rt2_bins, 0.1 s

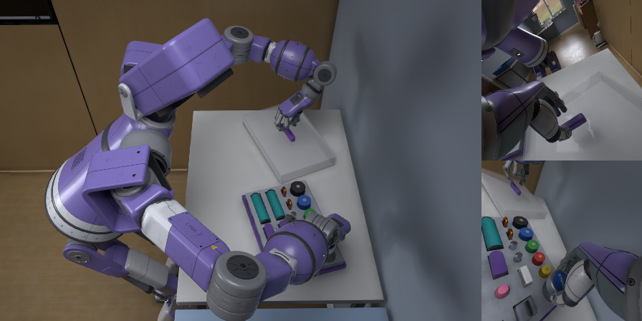R 528 -150 94, 0 0 -100, 67 74 0, 43, tips 15 16 124, 23 73 125, 7 74 125, -10 42 56. L 462 307 94, 0 0 -100, 93 38 0, 30, tips 15 -24 125, 24 -69 125, 6 -69 125, -10 -40 66. Base. Camera 289 -776 1141, 1 66 -75, 100 -1 0

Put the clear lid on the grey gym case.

0 130 127 122 128 129 126 181 128 128 128 128 128 128 128 128 128 128 128 128 128 128 128 128 128 128 175 128 128 128 128 128 128 128 128 128 128 128 128 128 128 128
